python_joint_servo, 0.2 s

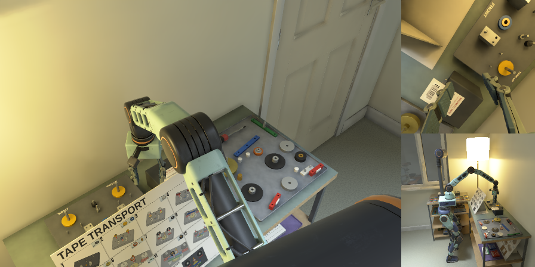R joints 7 48 -6 76 6 56 26, 624 -107 122, 1 0 -100, 64 77 1, 66. Torso joints 374. Base. Camera -63 259 1056, 55 -46 -70, -65 -76 0
arm.servo_j([0.118, 0.836, -0.102, 1.319, 0.097, 0.982, 0.450])
arm.gripper.move(0.066)
torso.move(0.374)
base.move(0.000, 0.000, 0.000)

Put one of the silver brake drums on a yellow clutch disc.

arm.servo_j([0.208, 0.866, -0.091, 1.259, 0.079, 1.010, 0.311])
